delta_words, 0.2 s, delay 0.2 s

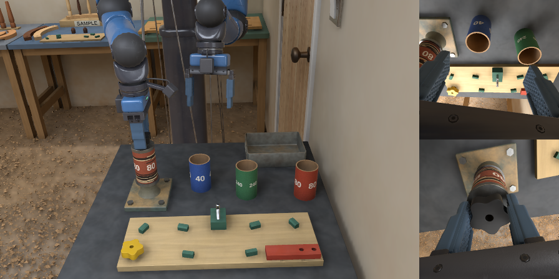R -187 462 855, 0 100 0, -2 0 -100, 44. L -17 409 943, -5 97 -24, 98 0 -22, 94. Base. Camera 640, -2 48 88, 100 4 0

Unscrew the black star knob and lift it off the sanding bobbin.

R right 0 ccw 50 close 12 L right 0 B500500500
